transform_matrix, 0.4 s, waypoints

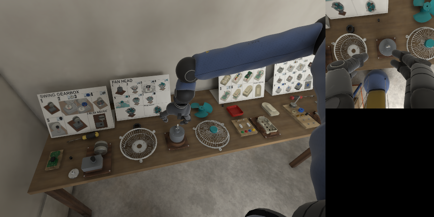R 655 -209 258, 32 2 -95, -18 -98 -8, 63, tips 0 -43 177, 15 42 178, -15 42 178. Base. Camera 135 -27 888, 69 -16 -71, -23 -97 0
matrix: 0.930 -0.182 0.320 0.655 -0.198 -0.980 0.017 -0.209 0.311 -0.079 -0.947 0.258; gripper: 0.063; thumb: 0.000 -0.043 0.177; index: 0.015 0.042 0.178; middle: -0.015 0.042 0.178
base: 0.000 0.000 0.000

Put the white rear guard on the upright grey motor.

matrix: 0.756 -0.573 0.315 0.612 -0.619 -0.784 0.059 -0.131 0.213 -0.240 -0.947 0.190; gripper: 0.031; thumb: 0.000 -0.027 0.176; index: 0.015 0.027 0.178; middle: -0.015 0.027 0.178
